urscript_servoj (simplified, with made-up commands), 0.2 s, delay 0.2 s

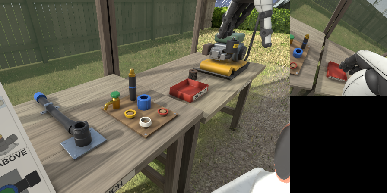R joints 51 -11 111 14 69 -82, 435 -277 326, 0 0 -100, 100 0 0, 136, tips 21 -16 175, 30 148 177, 6 149 178, -18 150 173, -40 147 146. Torso joints 456. Base. Camera 41 266 427, 79 -39 -48, -44 -90 0
servoj([0.8895, -0.1879, 1.9364, 0.2426, 1.2099, -1.4325])
rq_move(0)
set_thumb([0.021, -0.016, 0.175])
set_index([0.030, 0.148, 0.177])
set_middle([0.006, 0.149, 0.178])
set_ring([-0.018, 0.150, 0.173])
set_little([-0.040, 0.147, 0.146])
set_torso([0.456])
set_base([0.000, 0.000, 0.0000])

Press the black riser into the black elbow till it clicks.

servoj([0.8913, -0.1879, 1.9378, 0.2435, 1.2105, -1.4352])
set_thumb([0.021, -0.015, 0.175])
set_torso([0.413])
